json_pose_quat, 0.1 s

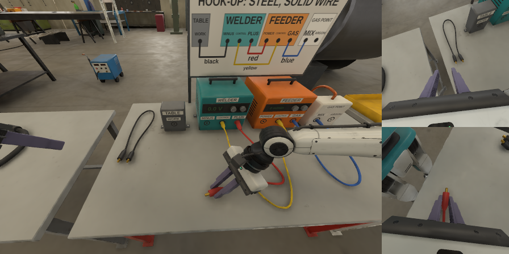R 311 -89 43, -13 44 -89, 96 30 1, 20. L 370 392 230, 47 -7 -88, -15 -99 0, 40. Base. Head 0 45. Camera 152 0 511, 71 0 -70, 0 -100 0
{"right": {"position": [0.311, -0.089, 0.043], "rotation": [0.187, -0.576, -0.783, -0.141], "gripper": 0.020}, "left": {"position": [0.370, 0.392, 0.230], "rotation": [0.018, 0.966, -0.075, 0.246], "gripper": 0.040}, "base": [0.000, 0.000, 0.000], "head": [0.000, 0.779]}

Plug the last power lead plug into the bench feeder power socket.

{"right": {"position": [0.316, -0.096, 0.082], "rotation": [0.187, -0.594, -0.770, -0.143], "gripper": 0.000}, "head": [0.002, 0.778]}
